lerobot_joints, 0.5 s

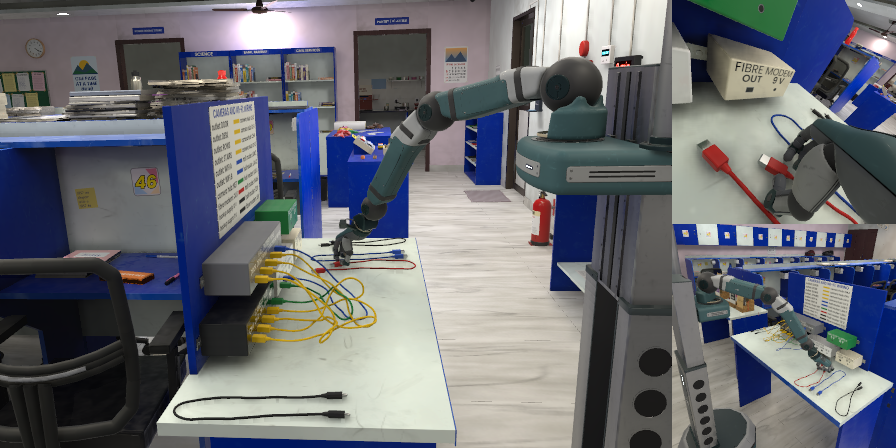R joints 42 93 54 -6 24, 588 -445 4, 22 13 -97, 48 -88 -1, 12, tips 17 27 106, 18 66 107, 6 43 73. Torso joints 849. Base. Camera 398 1186 546, 12 -96 -24, -99 -11 -3
{"j1.pos": 42.4, "j2.pos": 92.8, "j3.pos": 54.1, "j4.pos": -5.9, "j5.pos": 23.8, "grip.pos": 13, "thumb_x.pos": 17.4, "thumb_y.pos": 27.2, "thumb_z.pos": 105.7, "index_x.pos": 17.8, "index_y.pos": 65.8, "index_z.pos": 106.9, "middle_x.pos": 6.1, "middle_y.pos": 43.3, "middle_z.pos": 73.0, "t1.pos": 849.0, "forward.pos": 0.0, "left.pos": 0.0, "turn_left.pos": 0.0}

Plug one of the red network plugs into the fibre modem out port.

{"j1.pos": 42.3, "j2.pos": 94.2, "j3.pos": 52.5, "j4.pos": -5.8, "j5.pos": 23.9, "grip.pos": 10, "thumb_x.pos": 17.6, "thumb_y.pos": 31.2, "thumb_z.pos": 106.6, "index_x.pos": 17.5, "index_y.pos": 62.4, "index_z.pos": 107.8, "middle_x.pos": 6.1, "middle_y.pos": 43.4, "middle_z.pos": 74.8, "t1.pos": 849.0, "forward.pos": 0.0, "left.pos": 0.0, "turn_left.pos": 0.0}
